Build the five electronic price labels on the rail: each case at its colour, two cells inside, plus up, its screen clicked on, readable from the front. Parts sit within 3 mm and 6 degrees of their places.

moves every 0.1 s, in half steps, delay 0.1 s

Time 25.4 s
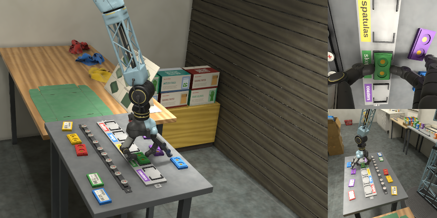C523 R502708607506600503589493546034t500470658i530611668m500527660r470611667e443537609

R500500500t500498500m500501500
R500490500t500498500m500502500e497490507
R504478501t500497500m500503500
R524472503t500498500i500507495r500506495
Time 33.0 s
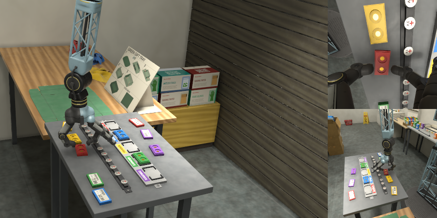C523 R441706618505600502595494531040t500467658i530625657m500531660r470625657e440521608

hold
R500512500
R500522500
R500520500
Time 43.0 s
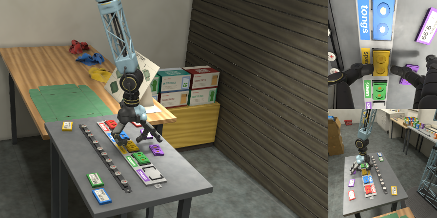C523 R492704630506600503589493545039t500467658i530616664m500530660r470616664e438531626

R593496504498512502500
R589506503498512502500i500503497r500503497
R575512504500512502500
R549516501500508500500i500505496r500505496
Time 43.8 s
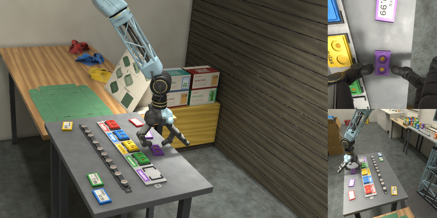C523 R517706631503600501594497533041t500467658i530624658m500531660r470624658e439549629

hold
R500500500
R500510500
R500518500
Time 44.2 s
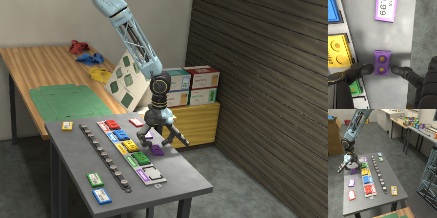C523 R517706631504600501594496533041t500467658i530623659m500531660r470623659e439548629

R500520500
R500514500t500502500i500502498m500498500r500502498
R500508500t500506500m500495500
R500504500m500495500
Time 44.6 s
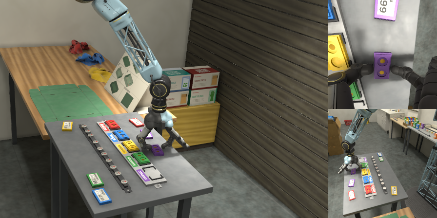C523 R517710631503600501594496533039t500468658i530623659m500530660r470623659e440552629

Rm500495500
Rt500499500m500499500
Rt500500499i500500499m500496498r500500499
Ri500498502r500498502
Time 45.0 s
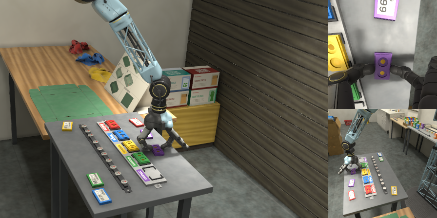C523 R517710631504600501594496533034t500470658i530622660m500528661r470622660e440553629

R500492500t500502499i500498502m500496498r500498502
R499480496i500499501r500499501
R499464482500498500500i500499501m500497499r500499501
R497458461500494500500
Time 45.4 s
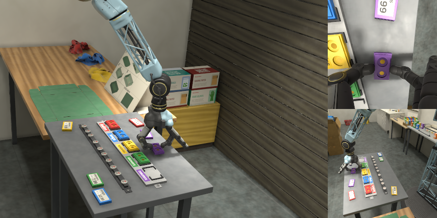C523 R517707630504600501594496534034t500470658i530619663m500527660r470619663e440550629

R497468432500494502500
R495486409500494502500
R495496399500492500500
R493498399500492500500
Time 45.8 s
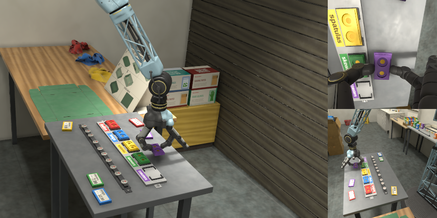C523 R516702614504600501592496538034t500470658i530618663m500527660r470618663e442542620

R493498399500492500500
R495500401500494502500e507492434
R495504411500494502500e505498442
R496508426500494500500e504502450
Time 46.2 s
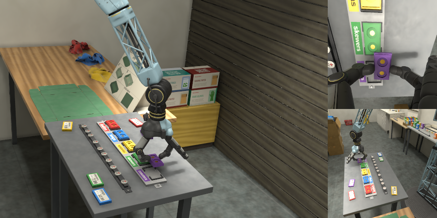C523 R515702593503600501590497543034t500470658i530618663m500527660r470618663e444540605

R497512451500496500500
R499514475
R500508492
hold
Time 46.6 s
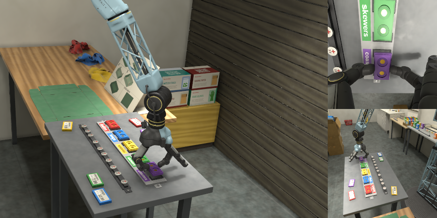C523 R514704584503600502589497546034t500470658i530618663m500527660r470618663e445542597

hold
hold
R500506502
R498512500500498500500
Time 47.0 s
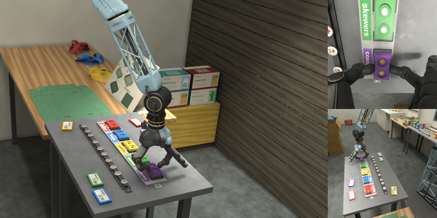C523 R514705583503600501589497546034t500470658i530618663m500527660r470618663e445542596

R498514500
R498512500t500502499i500499501m500498499r500499501
R498508500t500501500i500499500m500499500r500499500
R500504500t500499500i500501500m500501500r500501500
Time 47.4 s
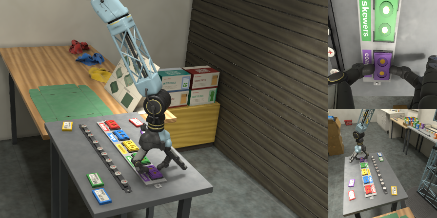C523 R514707583503600502588497547034t500470658i530617663m500527660r470617663e445544596

R500502500i500501499r500501499
R500500500t500498500i500500501m500502500r500500501
R500490500t500497500i500503498m500504500r500503498
R498478500500498500500i500504497m500503500r500504497
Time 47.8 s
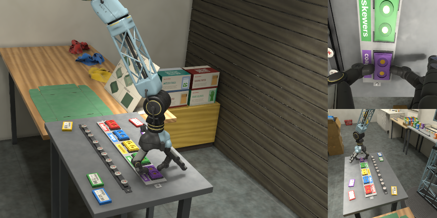C523 R514708583503600502588497546036t500469658i530618663m500528660r470618663e446545596

R491474492500484500500i500505496r500505496
R481478484500470500500t500504500i500506495m500498500r500506495
R468484476500464500500t500507500m500495500
R459490472500462500500t500506500m500495500
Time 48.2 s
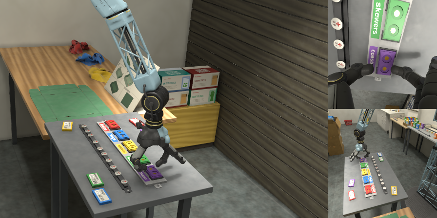C523 R511703581503600502580496559038t500469658i530623659m500530660r470623659e445539593

R455496467500462500500t500504500m500495500
R456498465500462500500m500496500
R456500465500462502500t500498499i500501499m500498499r500501499
R458498465500462502500t500500499i500498502m500497499r500498502
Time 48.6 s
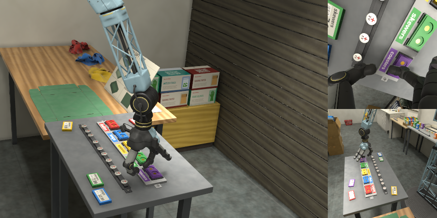C523 R502702574503600502560497580027t500474658i530623658m500524660r470623658e444533583

R455502467502462500500t500501500i500501498m500499500r500501498
R455504467502464500500t500501500i500501498m500498500r500501498
R463508470500464500500t500502500i500499500m500497500r500499500
R472512478500462500500i500505496m500501500r500505496
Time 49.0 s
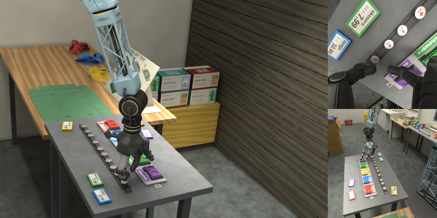C523 R492703567502600503535496594025t500474658i530619662m500522660r470619662e442529572

R480514486500462502500i500505496r500505496
R491510492500466502500
R498506498500480500500i500504496r500504496
hold
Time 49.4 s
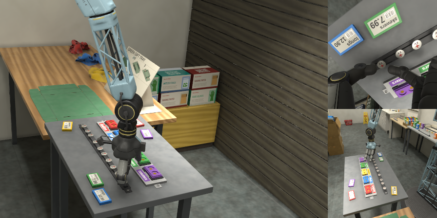C523 R489705564500600504509496600025t500475658i530623659m500523660r470623659e441530565

R498500502500500500500
hold
R500500500
hold
R500506498
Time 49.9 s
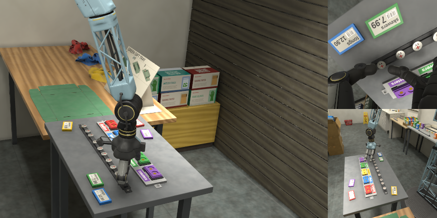C523 R489705564500600504508496600025t500475658i530625657m500523660r470625657e441531565

R498516498500498500500
R498520498t500503500m500497500
R500514498t500505500m500495500
R500506500
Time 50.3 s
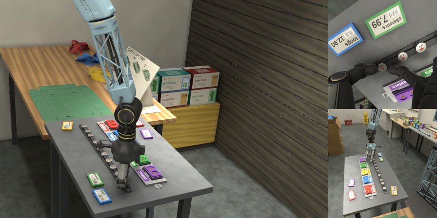C523 R489709564500600504507496600023t500476658i530625657m500522660r470625657e442533564

Rt500504500m500495500
R500500500t500499500m500499500
Rt500500499i500498502m500498499r500498502
R502496500i500494505r500494505
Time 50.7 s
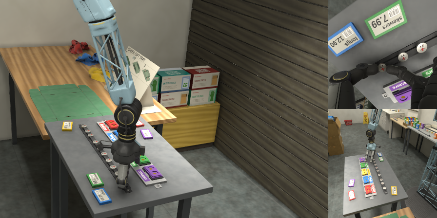C523 R489709564500600504507496600017t500478658i530625657m500519660r470625657e442534564

R502486502t500501499i500493506m500497499r500493506
R517476509500506500500i500492506r500492506e501482518
R537468521500516500500i500493506r500493506
R562474538500522500500i500494505r500494505
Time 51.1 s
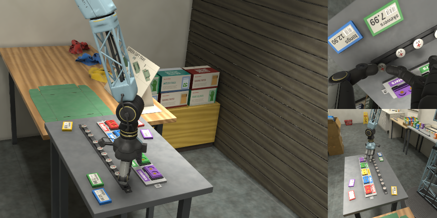C523 R491705565501600504511496599017t500478657i530616663m500518660r470616663e442532566

R582488550500524500500t500502500i500495503r500495503
R587498555500524500500i500500499r500500499
R582502550500524500500i500500499r500500499
R560506538500520500500i500499501m500497499r500499501
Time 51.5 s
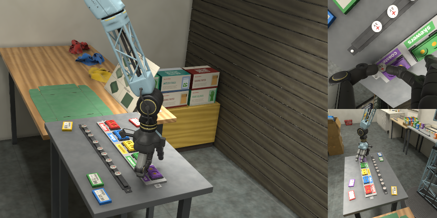C523 R508703575501600504528496596017t500478658i530612667m500518660r470612667e444536576

R536510523
R519510510
R508504502
hold
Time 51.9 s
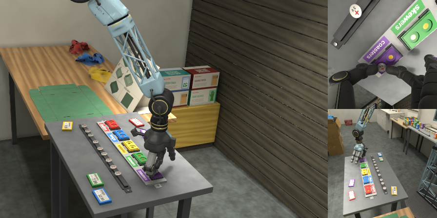C523 R516705580501600503535497594016t500478658i530611668m500518660r470611668e445543582

hold
R498504500
R500508500m500498499
R500508498t500501500m500499500
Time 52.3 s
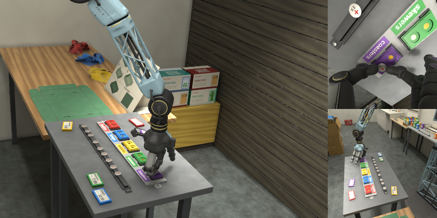C523 R516705580501600504535496594016t500478658i530610668m500518660r470610668e445544582

R500506498t500499500m500501500
hold
R500500502t500498500m500501500
R500490502m500502500
